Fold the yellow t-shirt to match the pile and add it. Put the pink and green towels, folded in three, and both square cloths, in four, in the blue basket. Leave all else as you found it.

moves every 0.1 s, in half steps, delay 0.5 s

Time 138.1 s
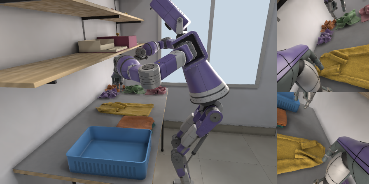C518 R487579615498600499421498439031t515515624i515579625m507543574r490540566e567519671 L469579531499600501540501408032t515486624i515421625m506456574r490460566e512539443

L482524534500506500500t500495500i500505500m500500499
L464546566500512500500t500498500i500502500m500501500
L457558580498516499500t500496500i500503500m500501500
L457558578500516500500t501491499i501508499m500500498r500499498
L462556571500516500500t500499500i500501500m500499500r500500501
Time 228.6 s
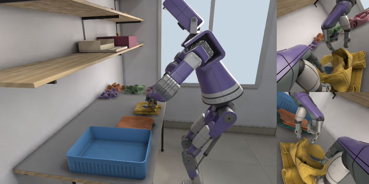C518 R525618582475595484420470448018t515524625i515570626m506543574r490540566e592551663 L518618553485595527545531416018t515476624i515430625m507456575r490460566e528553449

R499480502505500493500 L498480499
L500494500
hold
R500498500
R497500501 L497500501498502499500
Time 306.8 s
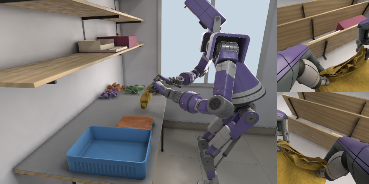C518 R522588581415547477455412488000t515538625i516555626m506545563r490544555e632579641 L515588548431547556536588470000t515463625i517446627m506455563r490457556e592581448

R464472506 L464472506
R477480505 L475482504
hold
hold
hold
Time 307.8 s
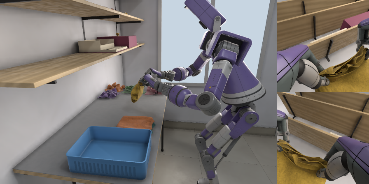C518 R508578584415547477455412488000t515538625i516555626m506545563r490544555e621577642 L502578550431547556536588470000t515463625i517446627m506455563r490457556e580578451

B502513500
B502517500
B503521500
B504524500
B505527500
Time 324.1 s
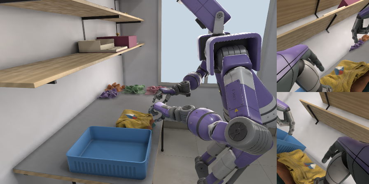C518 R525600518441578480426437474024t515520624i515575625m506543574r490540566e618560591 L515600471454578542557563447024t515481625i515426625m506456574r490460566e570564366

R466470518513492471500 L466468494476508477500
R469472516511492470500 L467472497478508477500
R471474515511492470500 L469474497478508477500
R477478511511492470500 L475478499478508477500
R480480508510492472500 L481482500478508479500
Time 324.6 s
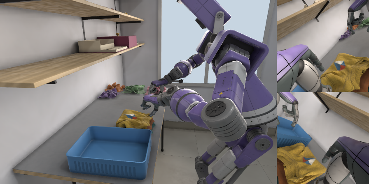C518 R518592523465593487415462463024t515520624i515575625m506543574r490540566e602547597 L507592468473593526563538432024t515481625i515426625m506456574r490460566e552550366

R489490502507496481500 L489490500486504486500
hold
hold
hold
L499510508500516500500
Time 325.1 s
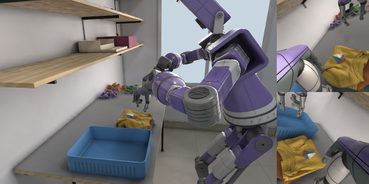C518 R512585528492600496412491454024t515520624i515575625m506543574r490540566e587542595 L499585466494600507563509423024t515481625i515426625m506456574r490460566e539544373

L498520516500530500500t500501500i500499500
L496526522500536500500
L498526523500536500500
L497530527500536500500
L496532528498536499500
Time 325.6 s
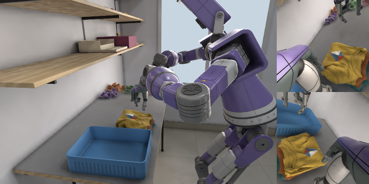C518 R511585528497600498412497453024t515520624i515575625m506543574r490540566e585542595 L499585466498600503561504421024t515481625i515426625m506456574r490460566e538544374

L498534529498534499500e478510532
L498534529499534502500t500501500i500499500
L497534527499536502500
R500500500 L497536527498536499500
L498536523498536499500
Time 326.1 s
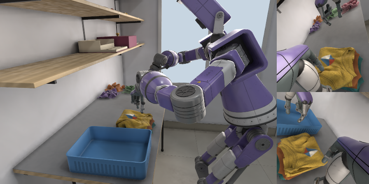C518 R511585528497600498412496453024t515520624i515575625m506543574r490540566e585542595 L498592472499600503532503405026t515481625i515425625m506456574r490460566e533548380

L500532519500536500500
L499532515499536502500
L499532510499532502500
L499530504498520499500
L499530502
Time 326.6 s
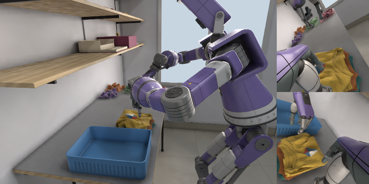C518 R511585528497600498412497453024t515520624i515575625m506543574r490540566e585542595 L497601480500600501500501400027t515482625i515424625m506456574r490460566e528552390

L499530502
L500528500
L502526501
L502524501
L500520500
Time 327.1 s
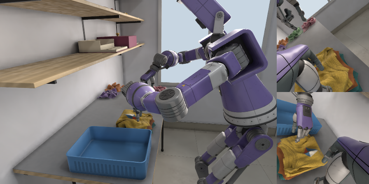C518 R511585528497600498412496453024t515520624i515575625m506543574r490540566e585542595 L497610482500600501474501403027t515482625i515424625m506456574r490460566e526556398

L500518500
L500516500
L500514500
hold
hold
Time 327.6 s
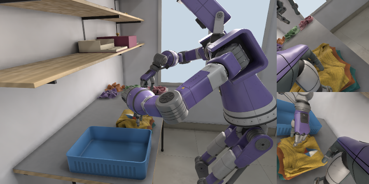C518 R511585528497600498412496453024t515520624i515575625m506543574r490540566e585542595 L497617483500600500474500403027t515482625i515424625m506456574r490460566e527559399

hold
hold
hold
hold
hold
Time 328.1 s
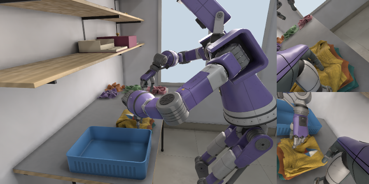C518 R511585528497600498412496453024t515520624i515575625m506543574r490540566e585542595 L497620483500600500474501403027t515482625i515424625m506456574r490460566e528560400

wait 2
L498504499e496494499
L496508499499500502500t500498500i500502500
Lt500493499i500507499
L500504500t501486498i501513498m500500497r500500497
Lt502482496i502517496
Lt501489498i501510498m500500497r500500497
Lt500496499m500500498r500500498
Lt499503501i499498501m500500499r500500499
Lt499508502i499492502m500500504r500500504
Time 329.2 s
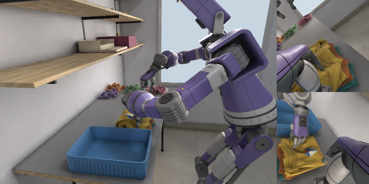C518 R511585528497600498412496453024t515520624i515575625m506543574r490540566e585542595 L497621482499600500474500403021t515478624i515428625m506456574r490460566e527559399

Lt499509503i499492503m500500502
Lt500504502i499496502m500500504
Lt500497500i500501500m500500501
L500502500t501487497i501510497m500500499r500499498
Lt501483496i502514496m500500497r500500497
Lt501486496i501513497m500500497r500500497
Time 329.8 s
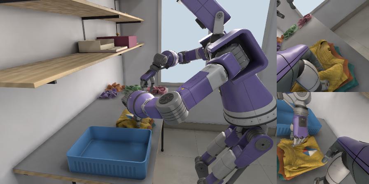C518 R511585528497600498412496453024t515520624i515575625m506543574r490540566e585542595 L497621482499600500474500403010t515470623i516435624m507457572r490460564e527559399

Lt501490497i501509498m500500497r500500497
Lt501491497i501509497m500500497r500500497
Lt501490497i502510497m500500497r500500497
Lt501489497m500500497r500500497
Lm500500497r500499497
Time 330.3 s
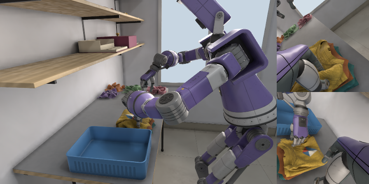C518 R511585528497600498412496453024t515520624i515575625m506543574r490540566e585542595 L497621482499600500474500403000t516462622i517442623m507457571r490460564e527559399

Lt501488496i501511496m500500497r500499497
L500502500i501512496m500500497
Li502512496m500499498r500499498
Lm500499498
L500500500t501487496i502512496r500499499
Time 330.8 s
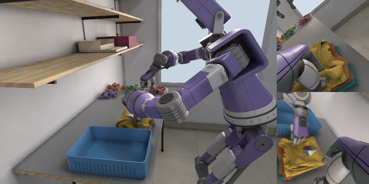C518 R511585528497600498412496453024t515520624i515575625m506543574r490540566e585542595 L497621482499600500474500403000t516461623i517442624m507456567r490459559e527559400

L499490502
L499478502t501487495i502513495r500499500
L497472503t501487495i502514495
L496470505
L496472505
L498472506t501486495
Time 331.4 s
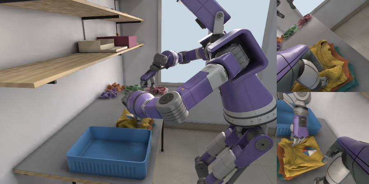C518 R511585528497600498412496453024t515520624i515575625m506543574r490540566e585542595 L497621482499600500474500403000t516460623i516443624m507455563r490458556e527559399

L498472506
L498472506
L497482501
hold
L500500500
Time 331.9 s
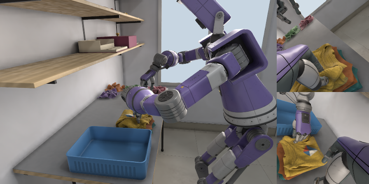C518 R511585528497600498412496453024t515520624i515575625m506543574r490540566e585542595 L496614483499600500474500403000t516460623i516443625m507455563r490457556e526556399

hold
hold
hold
L499498502
L497492508
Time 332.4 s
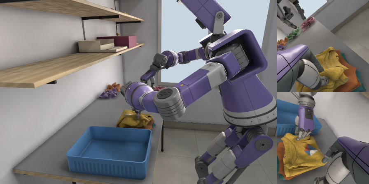C518 R511585528497600498412496453024t515520624i515575625m506543574r490540566e585542595 L496609484499600500474500403000t516460623i516443625m507455563r490457556e525555399

L493484514
L491480518
L491480518
L493480519
L491480518
L491480518
L491480518501500498500
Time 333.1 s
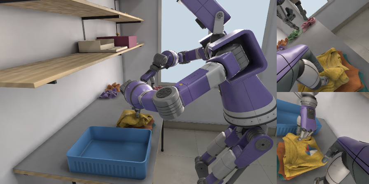C518 R511585528497600498412496453024t515520624i515575625m506543574r490540566e585542595 L494607487499600500474500403000t516460623i516443625m507455563r490457556e523554402

L493480519
L494480517
L496488511
hold
L500500500
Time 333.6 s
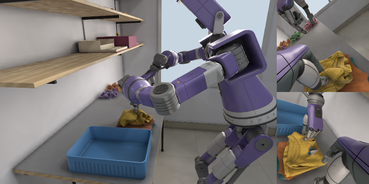C518 R511585528497600498412496453024t515520624i515575625m506543574r490540566e585542595 L492601492500600500474500403000t516460623i516443625m507455563r490457556e521552406

hold
hold
hold
hold
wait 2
L501502498512500496500
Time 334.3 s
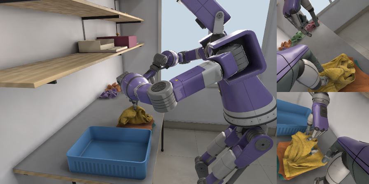C518 R511585528497600498412496453024t515520624i515575625m506543574r490540566e585542595 L491599494500600500474500403000t516460623i516443625m507455563r490457556e520551408

L501502496526500492500
L501502492533498491500e524526468
L501502492535498491500
L500502494535500491500
L501504496533500491500
L501502496532500492500
L501504496534500493500
L502506494535500491500
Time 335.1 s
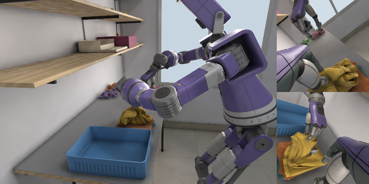C518 R511584528497600498412496453024t515520624i515575625m506543574r490540566e585542595 L492599494506597522476523406000t516460623i516442625m507455563r490457556e524556403

L501506496533500491500i503515494
L501504496533500491500
L501504496533500491500
L503506497533500491500e517528517
L503506497532500492500
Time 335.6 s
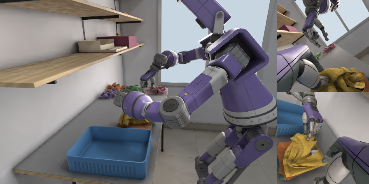C518 R511585528497600498412496453024t515520624i515575625m506543574r490540566e585542595 L493599494513585551478553418000t516459623i516442625m507455563r490457556e532567401

L501504498521500495500
hold
hold
hold
hold
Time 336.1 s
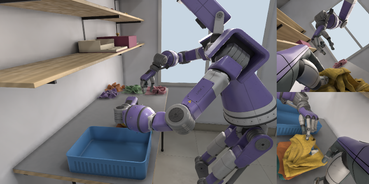C518 R511585528497600498412496453024t515520624i515575625m506543574r490540566e585542595 L493600494519564574484577438000t516459623i517442625m507455563r490457556e537575405

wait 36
L503508499496500501500
L504518495493500502500
L505524493490500503500
L505526493490500503500
L505528491490500503500
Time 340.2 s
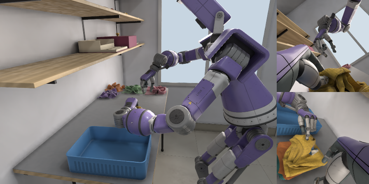C518 R511585528497600498412496453024t515520624i515575625m506543574r490540566e585542595 L493600494520562576484579440000t516459623i517442625m507455563r490457556e537576406

L506526489490500503500
L505522487489500502500
L504518484486500503500
L504516482483500505500
L505514480484500503500
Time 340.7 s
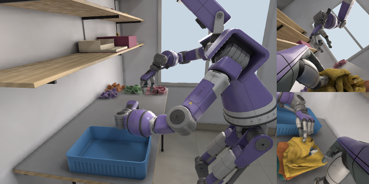C518 R511585528497600498412496453024t515520624i515575625m506543574r490540566e585542595 L494606492518568571483573434000t516459623i517442625m507455563r490457556e538576405

L504514478486500503500
L505514480486500503500
L504514482483500505500e495482477
L504510484482500504500
L506510483482502504500
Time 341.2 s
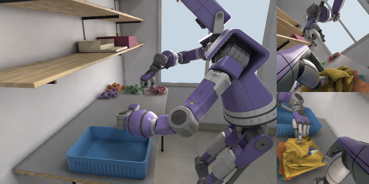C518 R511585528497600498412496453024t515520624i515575625m506543574r490540566e585542595 L496611487516577562481564425000t516459623i517442625m507455563r490457556e539574401

L505510485483500505500
L505508487483500507500
L503506491483500505500
L502502494489500502500
hold
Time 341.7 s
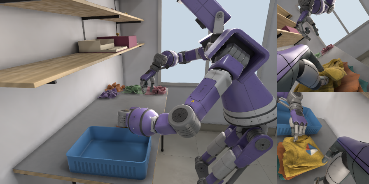C518 R511585528497600498412496453024t515520624i515575625m506543574r490540566e585542595 L497615482513586549478551417000t516459623i517442625m507455563r490457556e538570395

L500500500
hold
hold
hold
hold
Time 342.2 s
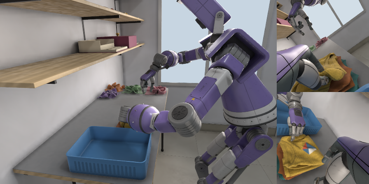C518 R511585528497600498412496453024t515520624i515575625m506543574r490540566e585542595 L498617479510592539477540411000t516460623i517442625m507455563r490457556e537568393

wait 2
L499502497493500502500
L497504497488500504500
L497504497486500503500
L498506495486502503500
L496506494485502505500
L498504495485500505500
L498502499490500503500t500491496i501511496m500500502r500501502
L501502503494500500500t499501499i499503499m499501507r500501505
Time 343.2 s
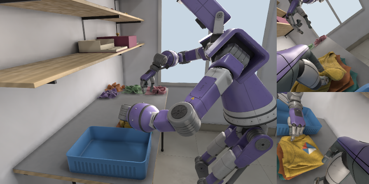C518 R511585528497600498412496453024t515520624i515575625m506543574r490540566e585542595 L497617479509594534476535409000t516460623i517442625m507455563r490457556e536566393

Lt499508501i498495501m500503508r500503509
L501500503497500501500i499496501m500501508
L501500504t500512501i499490501r500501505
L501498504497500501500t500504500i500497500m499499504
L502500505t500507500i500494500m499499502
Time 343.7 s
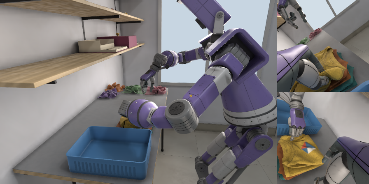C518 R511585528497600498412496453024t515520624i515575625m506543574r490540566e585542595 L496619477506597523475524406000t516460623i516443625m507456564r490457557e534564393

L503498503498500499500t500501500i500499500
L501486503496498501500t500506500i499494500
L500472500495496502500t500501500i499498500
L500464500493496502500t500506500i500494500
L500460500494496500500t500501500i500498500
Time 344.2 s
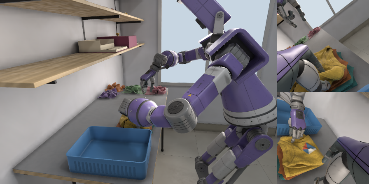C518 R511585528497600498412496453024t515520624i515575625m506543574r490540566e585542595 L497618478505598521475521406010t515472624i515435626m506457574r490460566e534564394

L500456500494496500500t500505500i500495500e490472488
L499456497495494502500
L498456495495488502500
L497454490494480500500
L493454483494478500500
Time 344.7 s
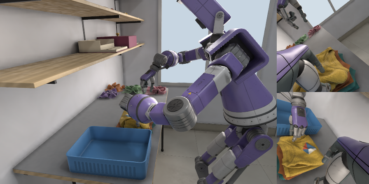C518 R511585528497600498412496453024t515520624i515575625m506543574r490540566e585542595 L497613479504599516477517404019t515477624i515429626m506456574r490460566e532560392

L491454478494476500500
L490454475494476500500
L490458475492478499500
L489462477492476499500
L492472482494478500500
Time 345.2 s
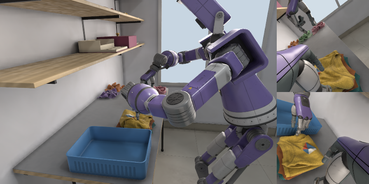C518 R511585528497600498412496453024t515520624i515575625m506543574r490540566e585542595 L496601477501599511488511401025t515481624i515426626m506456574r490460566e531553387

L495484490497488501500
L499494496498496499500
L500500500
L499502502500500500500
hold
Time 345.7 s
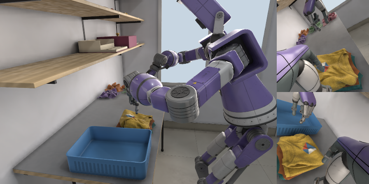C518 R511585528497600498412496453024t515520624i515575625m506543574r490540566e585542595 L493589470500600504510505401025t515481624i515426626m506456574r490460566e532547381

B501500500
B507500500
L500500500 B516500501
B520501501
B513501501
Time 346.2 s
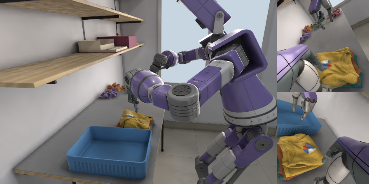C518 R511585528497600498412496453024t515520624i515575625m506543574r490540566e585542595 L493588469500600503514503401025t515481624i515426626m506456574r490460566e532546381

B505500500
hold
B500500500
B502500500
B505500500
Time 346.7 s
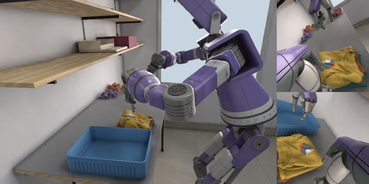C518 R504585529497600498412497453024t515520624i515575625m506543574r490540566e579542596 L487588470500600503514503401025t515481624i515426626m506456574r490460566e526546382

B506500500
B506501501
B506501501
B507500500
B508500500
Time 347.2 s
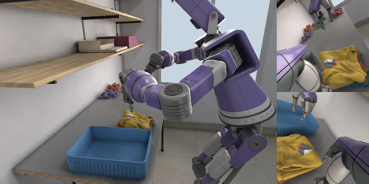C518 R504585529497600498412496453024t515520624i515575625m506543574r490540566e578542596 L486588470499600503514504401025t515481624i515426626m506456574r490460566e525546382

B509500500
B510500501
B510501501
B510501500
B510500500
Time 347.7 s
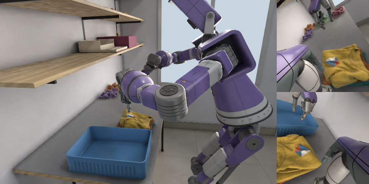C518 R500585529497600498412496453024t515520624i515575625m506543574r490540566e574542597 L483588471499600504514504401025t515481624i515426626m506456574r490460566e522546382

B511500500
B511501501
B511501501
B511500501
B511500500
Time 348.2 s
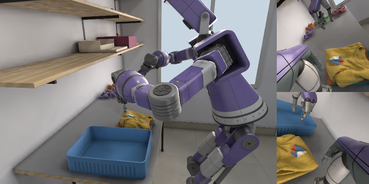C518 R495585530497600498412496453024t515520624i515575625m506543574r490540566e568542597 L477588471499600504514504401025t515481624i515426626m506456574r490460566e517546383

B511500500
B510501500
B510501501
B510500501
B509500500
